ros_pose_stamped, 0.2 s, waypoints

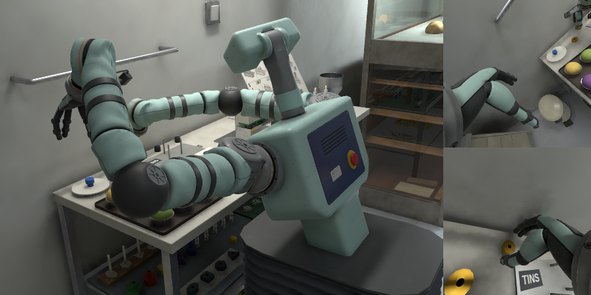R 710 54 35, 10 14 -99, 85 -53 0, 56, tips 13 5 104, 20 73 106, 5 73 106. L 419 422 272, 0 0 -100, -100 -9 0, 81, tips 13 10 103, 18 -89 104, 3 -90 105. Base. Camera -380 952 592, 57 -74 -37, -80 -60 -4
right_pose: {position: {x: 0.7095, y: 0.0539, z: 0.0349}, orientation: {x: -0.871, y: -0.483, z: -0.077, w: 0.040}}
right_gripper: {position: 0.0556}
right_thumb: {thumb_x: 0.0128, thumb_y: 0.0050, thumb_z: 0.1044}
right_index: {index_x: 0.0202, index_y: 0.0729, index_z: 0.1055}
right_middle: {middle_x: 0.0048, middle_y: 0.0735, middle_z: 0.1057}
left_pose: {position: {x: 0.4190, y: 0.4222, z: 0.2720}, orientation: {x: -0.737, y: 0.675, z: 0.002, w: 0.000}}
left_gripper: {position: 0.0806}
left_thumb: {thumb_x: 0.0127, thumb_y: 0.0103, thumb_z: 0.1033}
left_index: {index_x: 0.0178, index_y: -0.0890, index_z: 0.1043}
left_middle: {middle_x: 0.0034, middle_y: -0.0895, middle_z: 0.1052}
base: {forward: 0.0000, left: 0.0000, turn_left: 0.000}

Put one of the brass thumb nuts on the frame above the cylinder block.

right_pose: {position: {x: 0.7078, y: 0.0524, z: 0.0216}, orientation: {x: -0.873, y: -0.479, z: -0.076, w: 0.045}}
right_gripper: {position: 0.0465}
right_thumb: {thumb_x: 0.0128, thumb_y: 0.0102, thumb_z: 0.1045}
right_index: {index_x: 0.0202, index_y: 0.0688, index_z: 0.1055}
right_middle: {middle_x: 0.0058, middle_y: 0.0685, middle_z: 0.1057}
left_pose: {position: {x: 0.4191, y: 0.4221, z: 0.2720}, orientation: {x: -0.737, y: 0.675, z: 0.002, w: 0.000}}
base: {forward: 0.0001, left: 0.0001, turn_left: 0.000}
